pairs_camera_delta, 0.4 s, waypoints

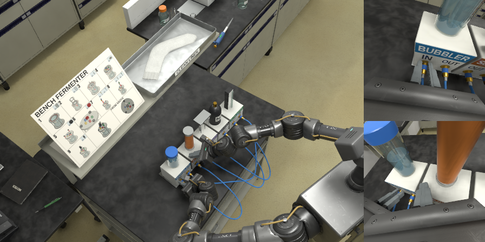R 48 168 1730, -73 24 63, 20 -82 54, 0. L 3 294 1737, -55 -8 83, 66 -65 38, 13. Base. Camera 1659, -7 -56 -83

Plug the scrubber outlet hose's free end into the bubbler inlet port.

R: position x=+2 y=+8 z=+17 rotation rx=-0.3 ry=+1.9 rz=-1.2 grip=+1 | L: position x=-2 y=+1 z=+4 rotation rx=+0.0 ry=-0.1 rz=-0.1 grip=+15 | base forward=+0 left=+0 turn_left=+0.0
